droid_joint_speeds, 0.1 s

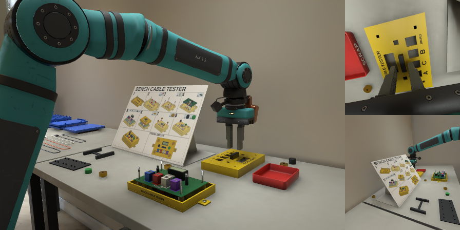R joints -2 16 87 0 77 -8, 817 23 70, 0 0 -100, -17 98 0, 25. Camera 160 -493 281, 61 78 -13, 79 -62 -3

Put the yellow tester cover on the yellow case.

[0.00, 0.02, 0.10, 0.00, -0.11, 0.00, 0.78]
